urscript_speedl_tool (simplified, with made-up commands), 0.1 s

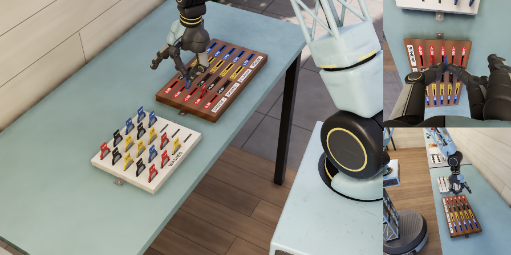R -48 884 1176, -9 99 6, -84 -11 53, 0, tips 0 -13 175, 30 100 174, 0 9 178, -30 100 174. Camera 996, -3 69 73, 100 4 0

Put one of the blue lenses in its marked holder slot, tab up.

speedl(in_tool([-0.225, 0.023, 0.005, 0.00, 0.00, 0.00]), a=5)
rq_move(255)
set_thumb([0.000, 0.000, 0.000])
set_index([0.000, 0.000, 0.000])
set_middle([0.000, 0.000, 0.000])
set_ring([0.000, 0.000, 0.000])
